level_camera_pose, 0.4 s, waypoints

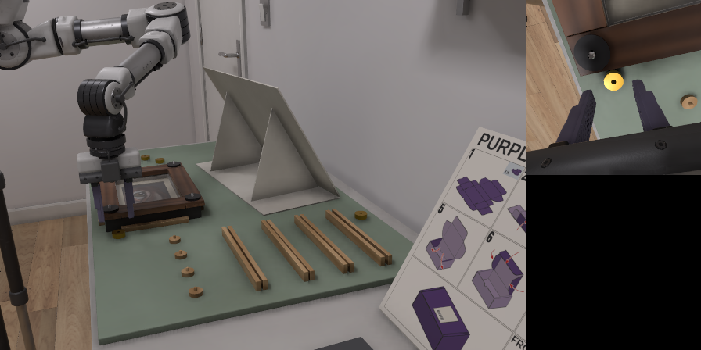R -297 391 961, 0 100 0, 95 0 31, 44. Base. Camera 456, -1 32 95, 100 4 0
R426598490500600500595500531044 B500500500

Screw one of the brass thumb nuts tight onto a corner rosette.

R426607490500600500595500531044
